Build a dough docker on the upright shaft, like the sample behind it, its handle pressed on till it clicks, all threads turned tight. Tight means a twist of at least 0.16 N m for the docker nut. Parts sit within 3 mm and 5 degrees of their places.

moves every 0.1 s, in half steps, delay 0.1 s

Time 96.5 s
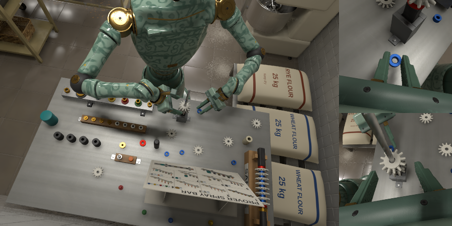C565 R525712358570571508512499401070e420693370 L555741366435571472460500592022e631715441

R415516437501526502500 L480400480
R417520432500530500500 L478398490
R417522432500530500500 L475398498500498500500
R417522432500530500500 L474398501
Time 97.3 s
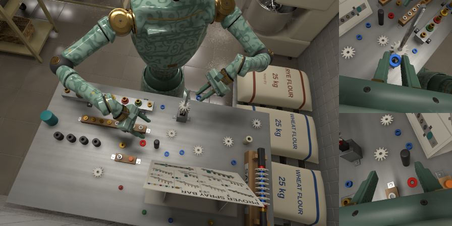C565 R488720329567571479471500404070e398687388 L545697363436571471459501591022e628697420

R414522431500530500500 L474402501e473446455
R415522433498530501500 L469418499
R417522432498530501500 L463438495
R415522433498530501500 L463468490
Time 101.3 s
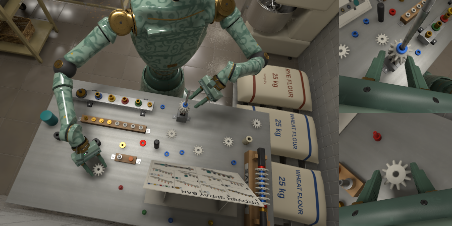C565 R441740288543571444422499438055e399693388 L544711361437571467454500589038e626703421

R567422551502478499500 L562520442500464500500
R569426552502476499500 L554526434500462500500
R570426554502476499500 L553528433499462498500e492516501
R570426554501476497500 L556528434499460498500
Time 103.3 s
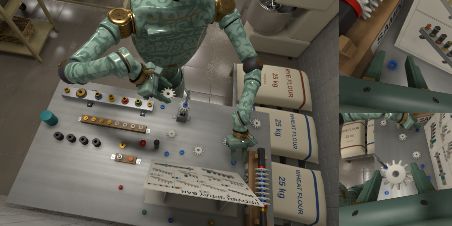C565 R513664346570571496495500400055e419668367 L598740302510571431401500486038e615699409

R572540558502476499500
R561548543502484499500
R551542530499490498500
R539530520499494498500
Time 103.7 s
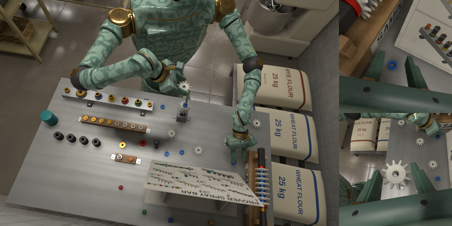C565 R529671359570571509513500401055e430671362 L598740302510571430401501486038e615699409

R532522512
R518512505500498500500
L500500500
hold
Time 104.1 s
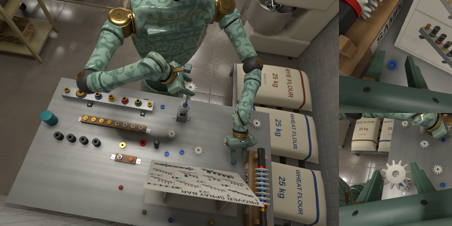C565 R535675361570571511516500401055e435674361 L598740302510571430401501486038e615699409

hold
R501508502 L500514500e500500500
R501520502 L500530500e499500498
R500532500 L500536500e497500499
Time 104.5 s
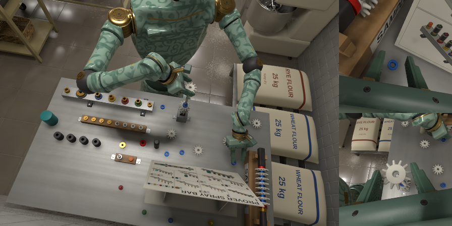C565 R535677361570571511516500401055e435674361 L598743302510571431401501486038e614699409

R498542501 L500534500e495500498
R499568503 L498530501e493504499
R498592501 L499526503
R498602501 L499516503
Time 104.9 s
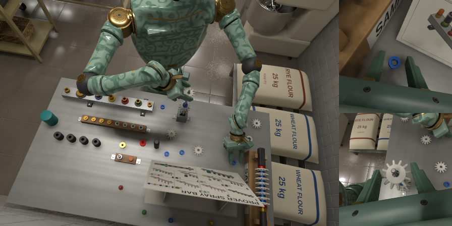C565 R535689361570571511516500401055e432680362 L598750302510571430401500486038e613699408

R499598503 L501504502
R499578503
R499554503
R498528501
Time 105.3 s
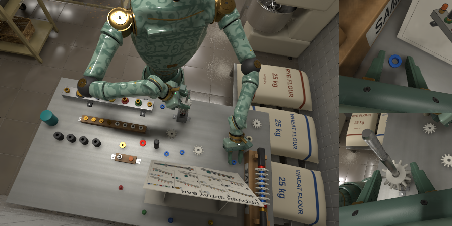C565 R535708361570571511516500401055e429691366 L598751302510571430401500486038e613700408

hold
hold
hold
R501498502500500500515 L500500500500500500462
hold
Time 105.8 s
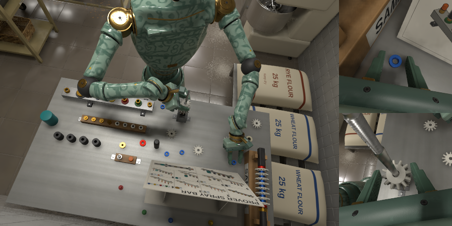C565 R535710361570571511515500401055e428693367 L598751302510571430401501486038e613700408

hold
hold
R488494499 L499488503
R470486496 L497470503
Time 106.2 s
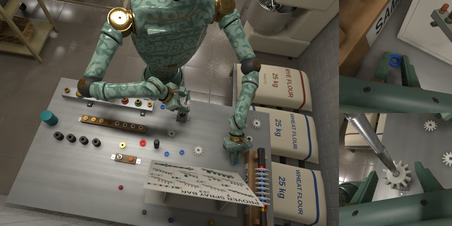C565 R535710361570571511515500401070e428693366 L598751302510571430401500486021e613700408

R445476494 L490446511498506501500
R419468490 L474426525498516501500
R402466487 L459420540500526500500
R394470488 L448424550500532500500
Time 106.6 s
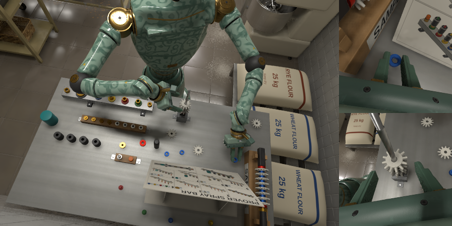C565 R524706359570571510515499401070e418690370 L595741304507570429400500491021e618696410

R393474486 L441430555500536500500
R393474486 L440430557500538500500
R407478489 L441430559503538501500
R429484492 L439430560503538501500
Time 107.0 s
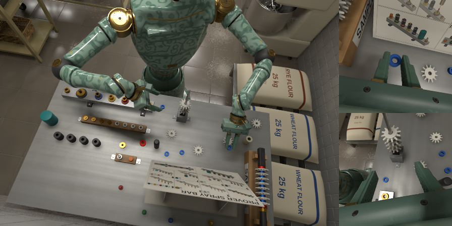C565 R501700356570571510515499401070e401683382 L584726316489570430401501516021e628689416

R456488495 L439430560500538500500
R482496499 L441430559500536500500
L442430561501536502500
R500500500 L440430562501538502500
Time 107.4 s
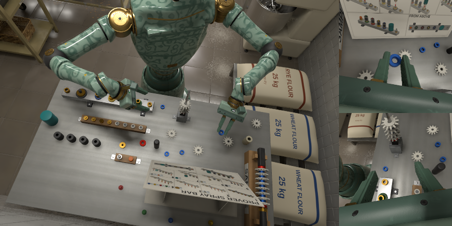C565 R491697355570571510515499401070e395679389 L571711329471571435409501542021e633682419

L440430562500538500500
L440428562500538500500
L441430564502538499500
L441430564500538500500
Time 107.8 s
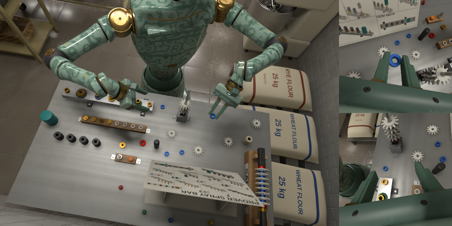C565 R491698355570571510515499401070e395679389 L558696342455571446424501565021e634676419

L441430564501538502500
L443428563501538502500
L442438557500534500500
L441454544500530500500
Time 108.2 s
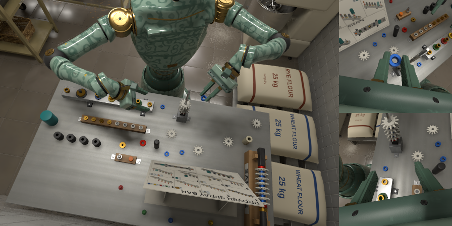C565 R491698355570571510515499401070e395679389 L546681355442571460444500583021e632669417

L444474527501522502500
L454492510501512502500
L469502499
L486502498500502500500
